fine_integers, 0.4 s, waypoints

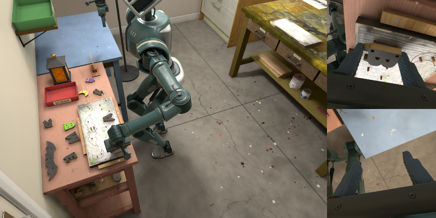R 285 -389 228, 0 0 -100, -1 -100 0, 70. L 276 537 55, 7 -31 -95, 98 20 1, 60. Base. Camera 190 1178 1027, -14 -65 -74, -98 20 1
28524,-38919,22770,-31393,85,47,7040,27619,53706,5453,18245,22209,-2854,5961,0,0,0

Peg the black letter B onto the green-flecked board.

28523,-38919,22773,-31396,85,47,7040,27887,53503,5293,18242,22211,-2851,4970,-4,-5,-3
